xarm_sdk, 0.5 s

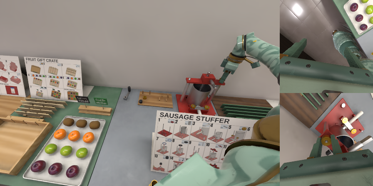R 339 -725 227, 0 1 -100, -37 93 1, 26. L 300 443 342, 1 0 -100, 0 -100 0, 110. Base. Camera 116 -41 626, 63 -36 -69, -49 -87 0
right.set_servo_cartesian([338.7, -724.9, 227.0, 179.4, 0.2, -158.0])
right.set_gripper_position(203)
left.set_servo_cartesian([300.5, 442.6, 342.4, 179.8, -0.3, 0.0])
left.set_gripper_position(850)
base.move(0.0, 0.0, 0.0)

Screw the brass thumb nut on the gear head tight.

right.set_servo_cartesian([338.8, -725.0, 226.7, 179.4, 0.2, -161.5])
right.set_gripper_position(3)
